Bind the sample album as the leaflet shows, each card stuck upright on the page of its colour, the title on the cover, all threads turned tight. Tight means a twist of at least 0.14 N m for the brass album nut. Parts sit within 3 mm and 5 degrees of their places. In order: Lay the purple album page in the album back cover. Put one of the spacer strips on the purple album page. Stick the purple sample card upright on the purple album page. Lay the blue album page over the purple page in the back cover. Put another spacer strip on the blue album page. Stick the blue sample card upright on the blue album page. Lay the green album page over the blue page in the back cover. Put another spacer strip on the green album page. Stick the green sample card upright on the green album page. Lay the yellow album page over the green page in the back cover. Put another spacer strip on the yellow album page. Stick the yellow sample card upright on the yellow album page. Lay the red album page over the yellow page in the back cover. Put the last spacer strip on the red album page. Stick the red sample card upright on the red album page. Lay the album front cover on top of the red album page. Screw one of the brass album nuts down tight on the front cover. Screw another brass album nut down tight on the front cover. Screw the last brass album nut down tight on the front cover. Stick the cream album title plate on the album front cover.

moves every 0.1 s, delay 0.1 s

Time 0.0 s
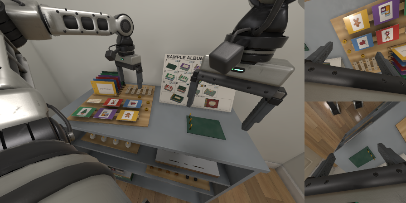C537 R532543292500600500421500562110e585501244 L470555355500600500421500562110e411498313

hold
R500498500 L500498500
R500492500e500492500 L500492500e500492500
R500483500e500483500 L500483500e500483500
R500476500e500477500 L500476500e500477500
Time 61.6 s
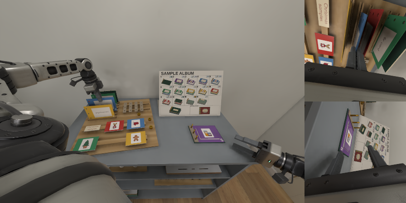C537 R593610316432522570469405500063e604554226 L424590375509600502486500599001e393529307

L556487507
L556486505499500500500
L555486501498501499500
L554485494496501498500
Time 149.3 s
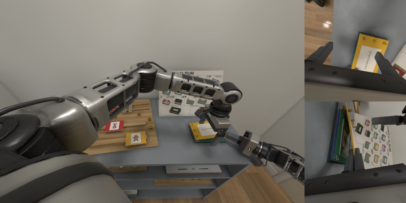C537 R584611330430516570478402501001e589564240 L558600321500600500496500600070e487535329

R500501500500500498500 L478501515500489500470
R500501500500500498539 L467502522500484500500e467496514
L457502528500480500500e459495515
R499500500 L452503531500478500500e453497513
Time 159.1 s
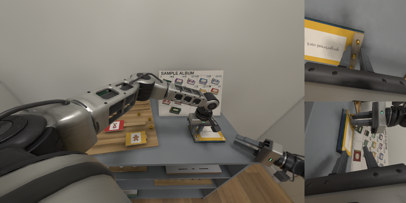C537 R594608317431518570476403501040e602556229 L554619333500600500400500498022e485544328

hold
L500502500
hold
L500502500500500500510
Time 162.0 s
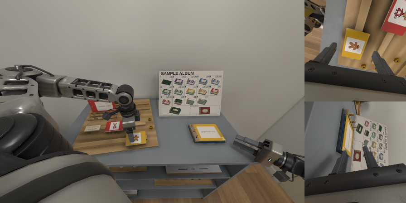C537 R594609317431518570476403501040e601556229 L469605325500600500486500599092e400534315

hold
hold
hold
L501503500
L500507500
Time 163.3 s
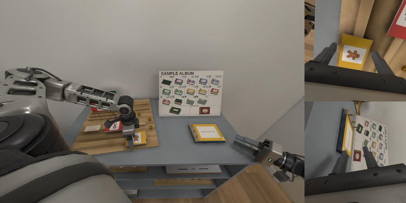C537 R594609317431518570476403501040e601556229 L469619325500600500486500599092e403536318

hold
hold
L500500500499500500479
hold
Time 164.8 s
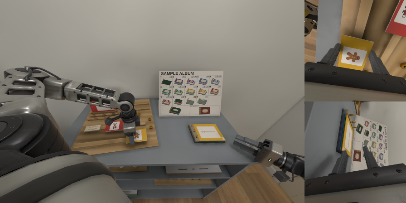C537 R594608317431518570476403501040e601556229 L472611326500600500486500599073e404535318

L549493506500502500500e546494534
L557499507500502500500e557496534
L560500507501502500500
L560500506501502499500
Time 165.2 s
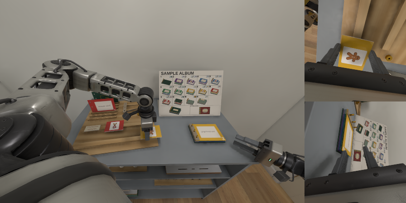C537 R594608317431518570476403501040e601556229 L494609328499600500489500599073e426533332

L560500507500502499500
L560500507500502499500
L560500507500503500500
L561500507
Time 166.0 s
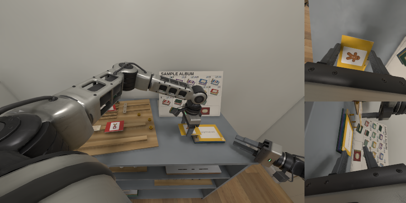C537 R594610317431518570476403501040e601557229 L546610334499600500495500600073e476538333

L550500507500502499500
L541500506501502499500
L532501504
L522501503
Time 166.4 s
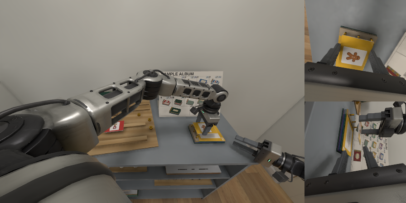C537 R594610317431518570476403501040e601557230 L565611336500600500498500600073e495541323

L513500503
L505499502500501500500
L501500501
hold
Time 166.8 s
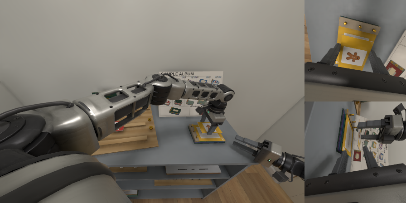C537 R594610317431518570476403501040e601557230 L567611336500600500499500600073e499541320

hold
L501503500
L502508500
L503514500
L504518500
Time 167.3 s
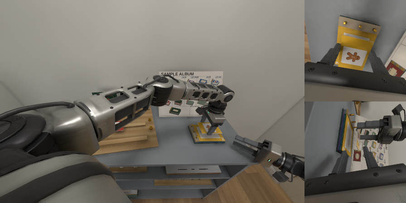C537 R594610317431518570476403501040e601557230 L568614336499600500499500600073e500543318

L503518500
L502515500
L501510501
L500507501
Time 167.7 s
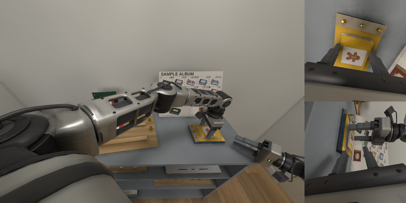C537 R594610317431518570476403501040e601557230 L569620336499600500499500600073e503547315

L500505500
L500504500
hold
hold
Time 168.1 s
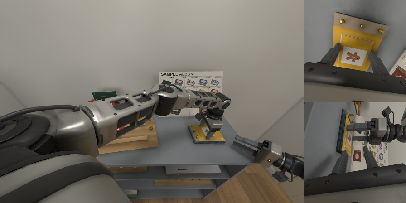C537 R594610317431518570476403501040e601557230 L569621337499600500499500600073e503548315

hold
L500503500
L500502500500500500514
hold
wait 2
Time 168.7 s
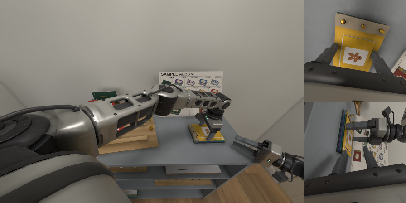C537 R594610317431518570476403501040e601557230 L569621336500600500499500600087e503548315

L500501500
L500497500
L500493500500500500474
L505493501
L509497500500500500460
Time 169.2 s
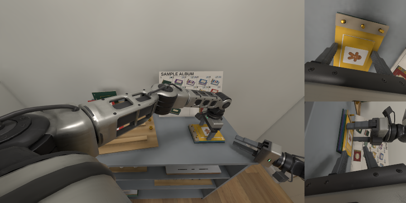C537 R594610317431518570476403501040e601557229 L570619337500600500499500600061e503547315

L507500499500500500476
L502502500
L500504501
L500506500
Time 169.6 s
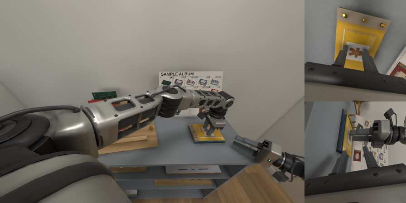C537 R594610317431518570476403501040e601557229 L572620336500600500499500600037e506548312

L501505500
L500504500
hold
hold
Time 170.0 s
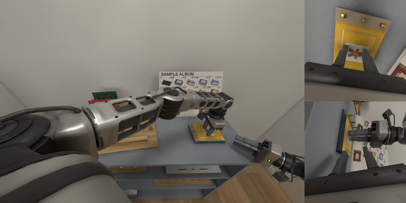C537 R594609317431518570476403501040e601557230 L572620337500600500499500600037e507548311

L500500500
L500495500
L500487500
L498481500500500500486
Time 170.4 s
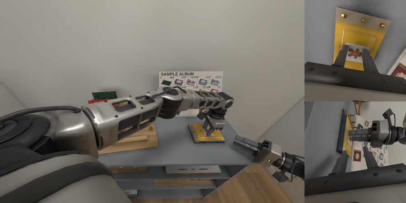C537 R594610317431518570476403501040e600557229 L571619336500600500499500600037e505547313

L489477503
L476476506e469480531
L460478511500499500500
L448482513
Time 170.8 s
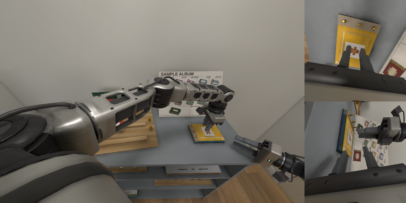C537 R594610317431518570476403501040e600557230 L565609338500600500499500600023e493540324

L443485515499498500500
L443485515e441487523
L443486515500499501500e444486517
L442486514500499501500e444488511
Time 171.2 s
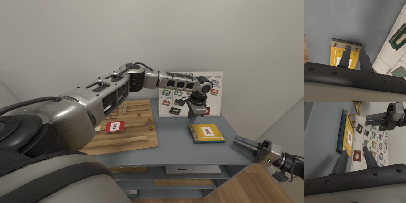C537 R594610317431517570476403501040e600558230 L538602345500600501496499600023e468534335

L442486514e443490506
L443485515499499500500
L443487515499498501500
L443487515
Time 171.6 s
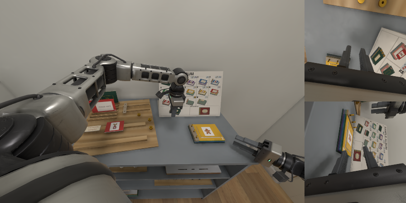C537 R594609317431518570476403501040e601557230 L514596351500600500494500600023e444531336

L443488515500499500500
L443489515500499500500
L442490515500499501500
L443491515500499501500
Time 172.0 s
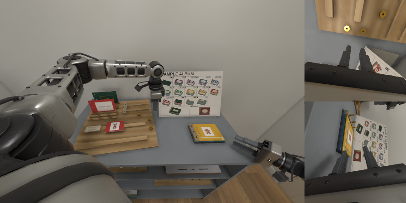C537 R594609317431518570476403501040e601557230 L493591357500600500493500600023e423530331

L443492514500498500500
L443492514
L442491515
L442491515500499501500
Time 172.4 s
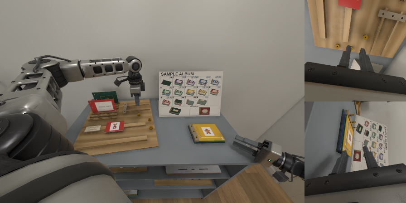C537 R594609317431518570476403501040e601557230 L468588363500600500491500600023e407531321

L443491515
L443492515500498500500
L443492515
L443492515
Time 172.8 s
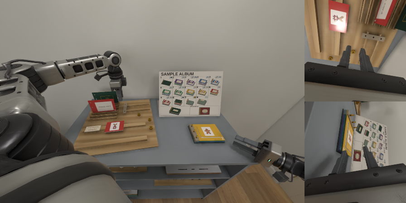C537 R594610317431518570476403501040e601557230 L444584369500600500489500599023e397532312

L443491515500499501500
L443492514500498501500
L443493514
L446496514500499500500
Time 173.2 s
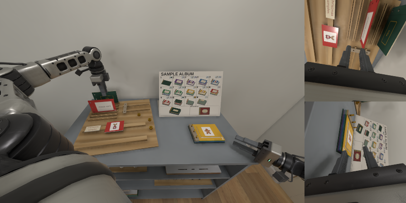C537 R594609317431518570476403501040e601557230 L416580376500600500487500599023e394532308

L464509510500499500500
L483522505
L495519502
hold
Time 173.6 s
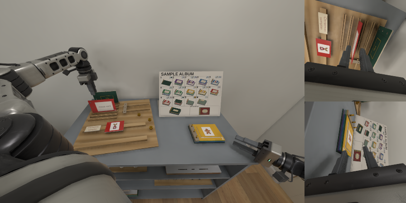C537 R594610317431518570476403501040e601557229 L406586379500600500486500599023e394532308

hold
hold
hold
L502503501
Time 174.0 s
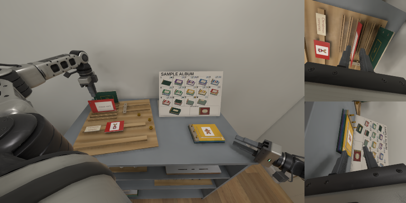C537 R594610317431518570476403501040e601557229 L406586379500600500486500599023e394532308

L504507501
L508513502
L510518504
L511521504
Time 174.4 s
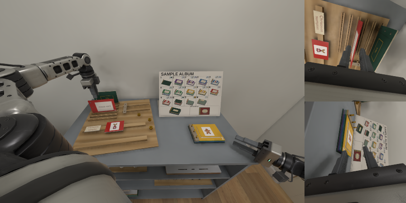C537 R594610317431518570476403501040e601557230 L409591380500600500486500599023e395533310

L509521503
L506520502
L502518501
L500513500
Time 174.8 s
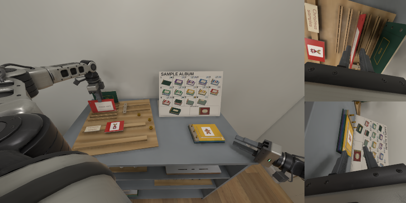C537 R594610317431518570476403501040e601557229 L411600381500600500486500599023e397533311

L500508500
hold
hold
hold
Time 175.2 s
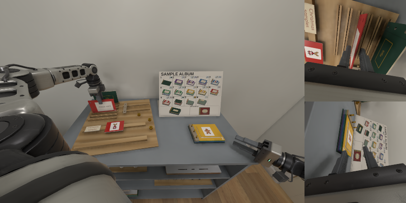C537 R594610317431518570476403501040e601557229 L411602381500600500486500599023e397533312

L500500500501500500477
hold
hold
hold
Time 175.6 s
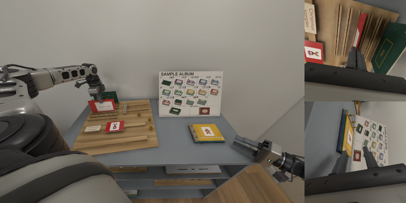C537 R594609317431518570476403501040e601557230 L411602381500600500486500599001e397533312

L500500501500500500500
hold
hold
L500495501
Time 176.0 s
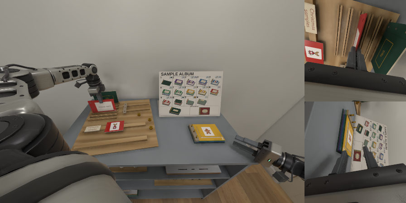C537 R594610317431518570476403501040e601557230 L411602381500600499486501599001e397533312

L500490501
L505483502
L513479503
L528480504
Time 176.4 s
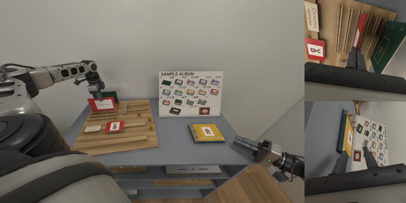C537 R594609317431518570476403501040e601557229 L414595381500600500486500599001e397533312

L543483506
L553486507
L556487508
L556487505
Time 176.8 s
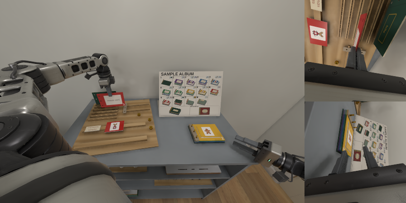C537 R594610317431518570476403501040e601557229 L434589384500600500486500599001e404533319

L555487501498500499500
Re500500499 L554489492496501498500e523495516
L552490484494501497500e520494513
L550490474493502496500
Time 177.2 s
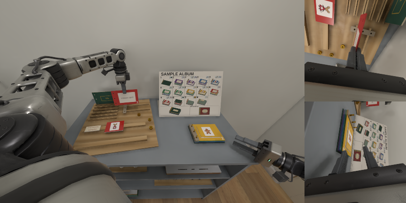C537 R594610317431518570476403501040e601557229 L460583380503600494487507599001e414531326

L549492466491502494500
L549493461489503494500
L548492459488503494500
L548492458488503494500
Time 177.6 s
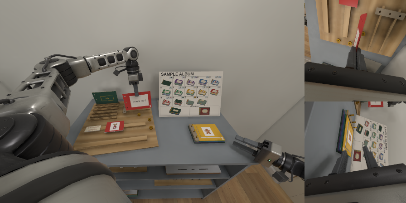C537 R594610317431518570476403501040e600558229 L481580364511597478493523597001e419532329

R500499500501500500482 L547492459488502494500e516498507
R497493498504498500500 L548492459488502493500
R492484496509497500500 L548491459489503493500
R485472492517494500500 L548492458489503494500
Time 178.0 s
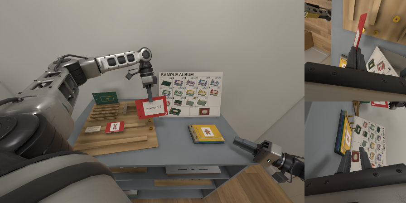C537 R591606316428511569476403491022e601557228 L501577346518591462499539592001e427533332

R478460489524492500500 L548490459488502494500
R471457485527490499500 L548491459488502493500e526502508
R467458482528490499500 L546491460489503493500e527500507
R463463480529490500500 L544491462490503494500
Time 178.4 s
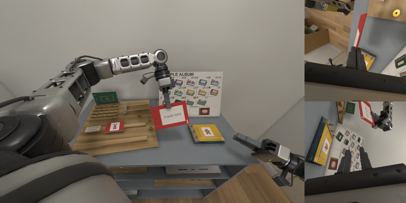C537 R579587310420486558479415451022e606553222 L521572328524581447507553584001e438533335

R462469479528490500500 L540492466490502495500
R465483480524491500500e498505501 L533494472492501496500
R470494483520492500500 L526495478494501496500
R479499491512495500500 L517496485496501497500
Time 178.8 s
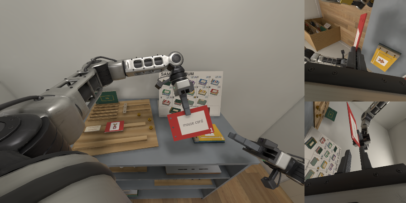C537 R566581302414471542486434426022e606556221 L533570318527574439511561579001e448535337

R487498499 L510498491497500498500
R488497504 L505499497498500499500
R484495508 L501499499
R481494509
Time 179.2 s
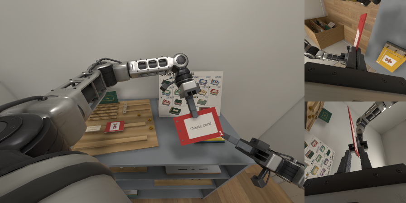C537 R560580303413470539487437423022e605556222 L536569316527572436513563576001e451536337

R482493509
R487495506 L500500500
R492497504500500500478
R496499502
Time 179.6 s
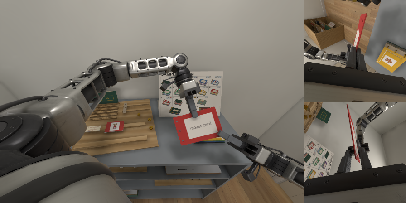C537 R554577306413470539487437423017e604556223 L536569316527572436513563576001e450536337

hold
hold
R500500500
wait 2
L500500500500500500529
hold
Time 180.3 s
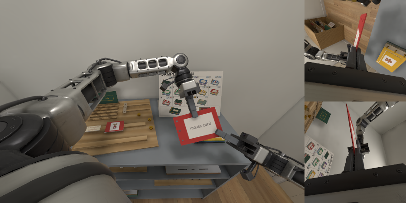C537 R554577306413470539487437423001e604556224 L536569316527572436513563577003e450536337

hold
hold
L499498502
L496495505
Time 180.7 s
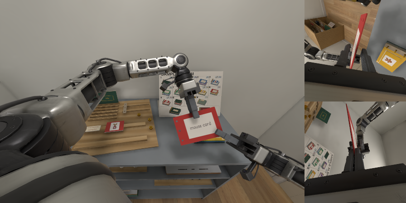C537 R553577306413470539487437423001e604556224 L536569316527572436513563577030e450536337

R503502502498501500500 L492492509501500501500
R507505504495502500500 L489490513502500501500
R515510509491503501500 L496495513507499503500
R524517515485505501500 L509507508515499507500e514484500
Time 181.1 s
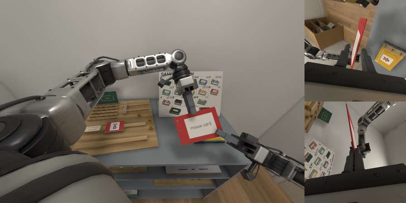C537 R556579308414472542486434427001e604556224 L533566320527574438512561578030e449533337

R530522520480507501500 L522519503520499510500
R535525522478508501500e496496509 L529527500523499511500
R535525522477508501500 L531533499523499510540
R535527522477507501500 L530538500521499509540
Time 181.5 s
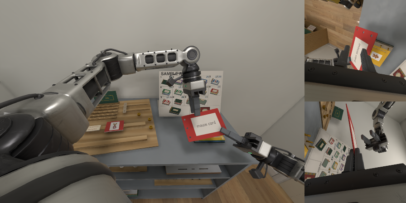C537 R569588316419485557481415450001e603555227 L542575321516592463504537593030e464527336

R535527521477508501500 L527541500518498508540
R534526520478508501500 L525542499516499507540
R530523518480507501500 L521538499514499506540
R525520515484505501500 L518532499512499505500
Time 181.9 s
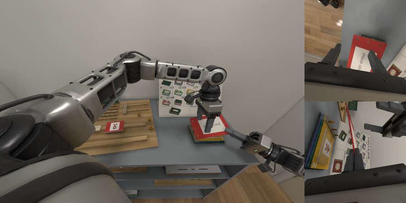C537 R585601325427506568479403486001e597557235 L554594321503599490499510600100e481530331

R518514511488504501500 L513523500509500503500
R512509507492503500500 L508515500506500502500
R507504503496502500500 L504507500
hold
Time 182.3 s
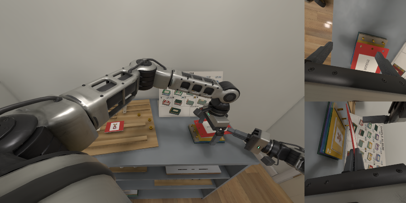C537 R590605329429515569479402499001e589562241 L558601321500600500498500600110e488533328

L500501500500500500500
L500500500
hold
R499500501
R497500501
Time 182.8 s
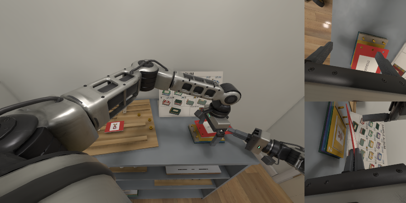C537 R590605329430515570479402500001e589563241 L559601321500600500498500600110e488533328

R494501501
R491502501
R488504500
R489504500500500499500
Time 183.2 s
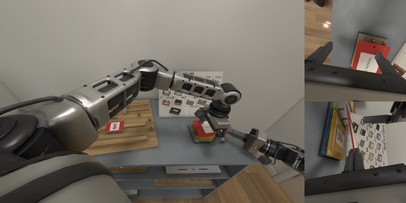C537 R586606329430515570479402500001e593560239 L559601321500600500498500600110e488533328

R493504500
R496505500
R499506500
R500506500
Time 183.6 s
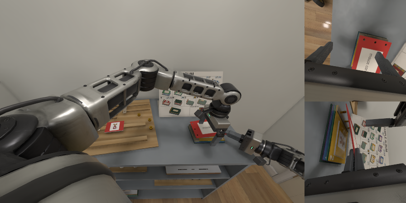C537 R585608329430515570478402500001e593561238 L559601321500600500498500600110e488533328

R500506500
R500507500
R500507500
R499506500
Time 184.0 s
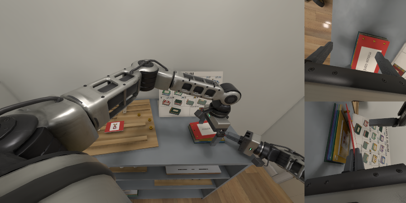C537 R585611329430515570478402500001e589564240 L559601321500600500498500600110e488533328

R500505500
hold
hold
hold
